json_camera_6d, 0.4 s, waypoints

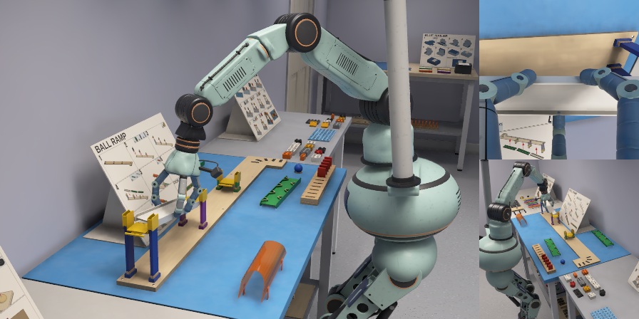R -163 121 1447, -20 97 17, -72 -3 -69, 66, tips 0 -39 146, 33 17 146, -40 22 147. Base. Camera 679, 2 -95 -30
{"arm": {"position": [-0.163, 0.121, 1.447], "rotation": [0.659, 0.260, -0.706, -0.725, -0.031, -0.688], "gripper": 0.066, "thumb": [0.000, -0.039, 0.146], "index": [0.033, 0.017, 0.146], "middle": [-0.040, 0.022, 0.147]}, "base": [0.000, 0.000, 0.000]}

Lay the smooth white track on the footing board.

{"arm": {"position": [-0.163, 0.124, 1.448], "rotation": [0.676, 0.170, -0.717, -0.731, 0.030, -0.682], "gripper": 0.051, "thumb": [0.000, -0.035, 0.145], "index": [0.027, 0.017, 0.145], "middle": [-0.028, 0.015, 0.145]}, "base": [0.000, 0.000, 0.000]}
